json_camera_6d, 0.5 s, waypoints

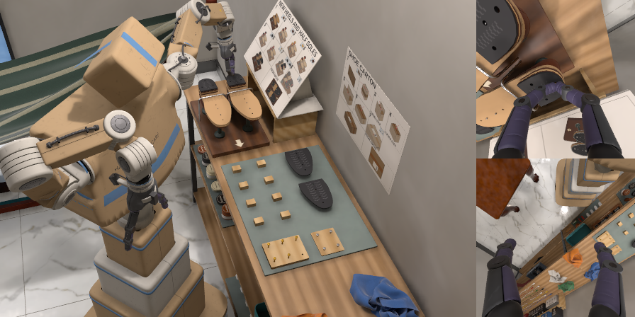R -223 160 1405, -2 70 72, 51 -61 61, 126, tips 0 -74 146, 0 74 147. L -25 -358 2378, 16 71 69, 20 -70 68, 0, tips 0 6 146, 0 -4 144. Base. Camera 1619, 1 -70 -72
{"right": {"position": [-0.223, 0.160, 1.405], "rotation": [-0.862, -0.372, 0.345, 0.507, -0.612, 0.607], "gripper": 0.126, "thumb": [0.000, -0.074, 0.146], "index": [0.000, 0.074, 0.147]}, "left": {"position": [-0.025, -0.358, 2.378], "rotation": [-0.967, -0.031, 0.255, 0.202, -0.704, 0.681], "gripper": 0.000, "thumb": [0.000, 0.006, 0.146], "index": [0.000, -0.004, 0.144]}, "base": [0.000, 0.000, 0.000]}

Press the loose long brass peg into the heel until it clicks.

{"right": {"position": [-0.221, 0.157, 1.408], "rotation": [-0.862, -0.372, 0.345, 0.507, -0.611, 0.608], "gripper": 0.126, "thumb": [0.000, -0.074, 0.146], "index": [0.000, 0.074, 0.147]}, "left": {"position": [-0.015, -0.329, 2.336], "rotation": [-0.966, -0.027, 0.259, 0.203, -0.701, 0.683], "gripper": 0.016, "thumb": [0.000, 0.018, 0.146], "index": [0.000, -0.018, 0.147]}, "base": [0.000, 0.000, -0.001]}
